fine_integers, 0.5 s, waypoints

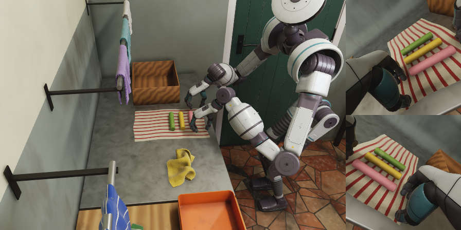R 588 -88 841, 0 0 -100, 100 0 0, 42, tips 21 27 154, 30 89 155, 5 89 155. L 591 126 840, -2 1 -100, -100 0 2, 41, tips 21 -27 153, 30 -89 155, 6 -89 154. Base. Camera 867 1406 1913, -7 -79 -60, -100 10 -1
58817,-8793,84111,22221,22193,32,4180,2144,2680,15359,2969,8909,15460,530,8890,15497,59079,12648,84037,22209,-22118,-226,4092,2082,-2743,15273,3023,-8870,15464,587,-8881,15406,0,0,0

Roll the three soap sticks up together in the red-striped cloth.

58755,-8803,82242,22224,22200,17,4163,2160,2664,15359,2966,8914,15457,533,8896,15493,59104,12684,82145,22204,-22122,-206,4116,2096,-2716,15276,3020,-8877,15461,590,-8888,15402,3,10,-1
